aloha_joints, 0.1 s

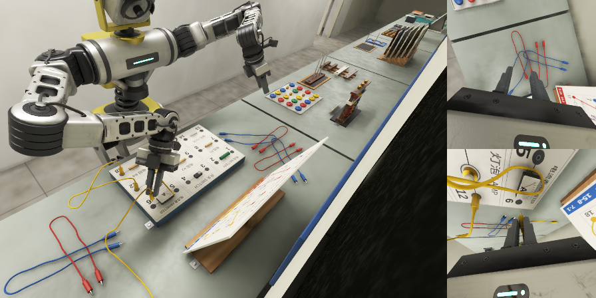R joints 97 30 -113 122 68 -102 153, 386 -191 899, 28 -50 -82, 87 49 0, 11. L joints 133 64 -116 127 86 -103 -64, 379 329 1060, 24 41 -88, 86 -50 0, 37. Torso joints 391. Base. Camera 779 -411 1470, -44 60 -67, 74 66 11
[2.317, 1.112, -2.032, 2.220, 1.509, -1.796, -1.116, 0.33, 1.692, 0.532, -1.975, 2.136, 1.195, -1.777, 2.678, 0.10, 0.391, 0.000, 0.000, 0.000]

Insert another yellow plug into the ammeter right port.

[2.317, 1.113, -2.032, 2.221, 1.508, -1.796, -1.116, 0.33, 1.656, 0.526, -1.993, 2.118, 1.158, -1.756, 2.686, 0.00, 0.391, 0.000, 0.000, 0.000]
